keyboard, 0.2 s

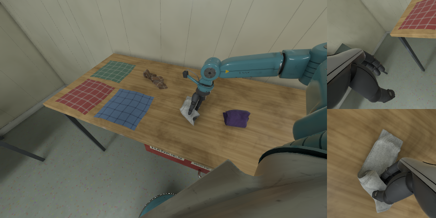R 135 454 361, -40 75 -53, 46 67 59, 15, tips 15 34 125, 21 63 126, 4 64 125. L -537 362 124, 1 100 0, 71 -1 -70, 50, tips 15 -14 124, 21 -79 125, 4 -79 125. Base. Head -28 50. Camera 1314, 0 77 64, 100 0 0

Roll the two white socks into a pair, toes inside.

R> d1 r1 w2 k5 q2 j4 x3
